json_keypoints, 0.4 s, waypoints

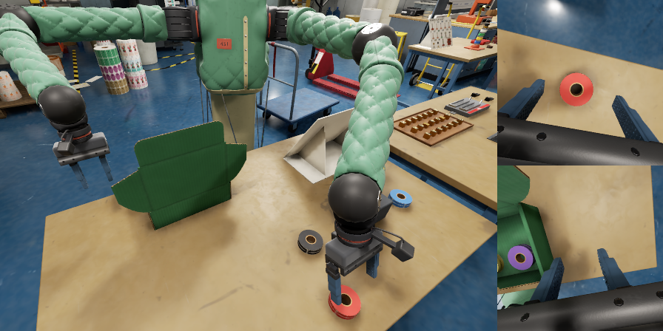R 784 -421 158, 16 7 -98, 42 -91 0, 50. L 1101 188 100, 30 15 -94, 42 -91 -1, 99. Base. Camera 1326 -66 611, -78 9 -62, 10 99 1
{"right": {"points": [765.2, -429.8, 276.5, 769.2, -389.2, 158.4, 798.5, -452.5, 158.3]}, "left": {"points": [1064.8, 170.7, 213.4, 1125.7, 134.3, 99.9, 1076.2, 241.9, 100.7]}, "base": [0.0, 0.0, 0.000]}

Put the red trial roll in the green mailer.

{"right": {"points": [764.4, -429.2, 277.6, 768.5, -388.7, 159.5, 797.8, -451.9, 159.4]}, "left": {"points": [1063.6, 169.1, 179.3, 1125.5, 133.4, 66.1, 1075.0, 240.6, 66.7]}, "base": [0.0, -0.1, -0.001]}
